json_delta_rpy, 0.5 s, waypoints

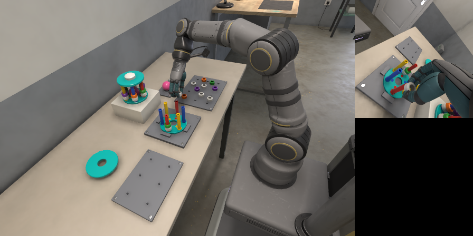R 439 -58 127, 0 0 -100, 5 100 0, 18, tips 13 23 104, 17 54 105, 3 55 105. Base. Camera 163 454 545, 36 -63 -68, -90 -44 -7

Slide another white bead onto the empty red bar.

{"arm": {"position": {"x": 2.9, "y": 17.8, "z": -9.9}, "rotation": {"roll": 0.5, "pitch": 0.0, "yaw": 4.3}, "grip": 0.05, "thumb": {"thumb_x": 0.1, "thumb_y": 6.3, "thumb_z": -1.3}, "index": {"index_x": -0.2, "index_y": -3.6, "index_z": -0.9}, "middle": {"middle_x": 0.3, "middle_y": -3.2, "middle_z": -0.9}}, "base": {"forward": 0.1, "left": 0.0, "turn_left": 0.0}}
